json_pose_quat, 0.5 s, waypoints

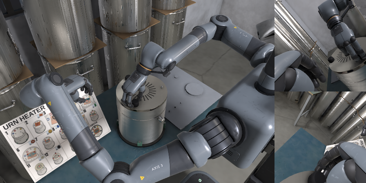R 435 196 287, 0 -1 -100, 8 100 -1, 24, tips 14 25 123, 25 66 124, 6 65 123, -13 41 58. L 524 366 373, 10 -33 -94, -26 90 -35, 20, tips 17 -29 123, 25 -65 125, 6 -65 124, -14 -66 121. Base. Camera -52 625 991, 52 -48 -70, -67 -74 0
{"right": {"position": [0.435, 0.196, 0.287], "rotation": [0.001, 0.040, 0.999, -0.004], "gripper": 0.024, "thumb": [0.014, 0.025, 0.123], "index": [0.025, 0.066, 0.124], "middle": [0.006, 0.065, 0.123], "ring": [-0.013, 0.041, 0.058]}, "left": {"position": [0.524, 0.366, 0.373], "rotation": [0.025, -0.140, 0.975, -0.173], "gripper": 0.020, "thumb": [0.017, -0.029, 0.123], "index": [0.025, -0.065, 0.125], "middle": [0.006, -0.065, 0.124], "ring": [-0.014, -0.066, 0.121]}, "base": [0.000, 0.000, 0.000]}

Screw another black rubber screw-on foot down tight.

{"right": {"position": [0.432, 0.199, 0.287], "rotation": [0.001, 0.515, 0.857, -0.004], "gripper": 0.009, "thumb": [0.019, 0.034, 0.121], "index": [0.025, 0.064, 0.124], "ring": [-0.013, 0.042, 0.056]}, "left": {"position": [0.522, 0.368, 0.373], "rotation": [0.026, -0.140, 0.974, -0.174], "thumb": [0.017, -0.028, 0.124], "middle": [0.006, -0.065, 0.125]}}
